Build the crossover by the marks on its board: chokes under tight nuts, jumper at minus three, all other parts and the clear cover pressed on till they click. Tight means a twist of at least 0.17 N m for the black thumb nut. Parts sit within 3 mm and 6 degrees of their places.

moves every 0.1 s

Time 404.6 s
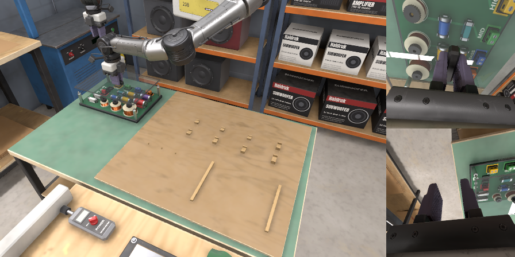C541 R385631576500600500591500458032e391567655 L415660513500600501543500591014e488602478

hold
hold
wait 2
L500503500499499500500
L499508500
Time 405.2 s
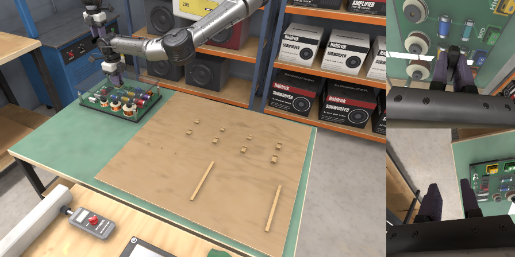C541 R385631576500600500591500458032e391567656 L415660513500600500542500591014e488602478

L499510500
L499509500
L500508500
L500507500
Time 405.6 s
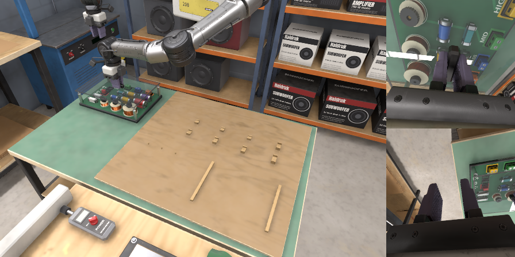C541 R385631576500600500591500458032e391567656 L415664513500600500542500591014e488604480

hold
hold
hold
L500505500
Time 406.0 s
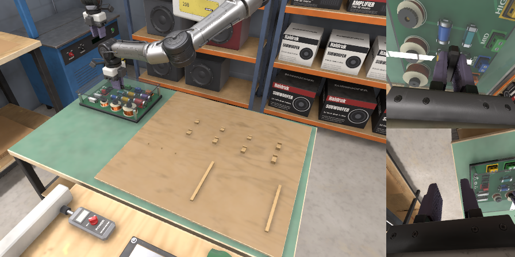C541 R385631576500600500591500458032e391567656 L415666513500600500542500591014e488604480

L500511500
L500514500
L500516500
L500517500
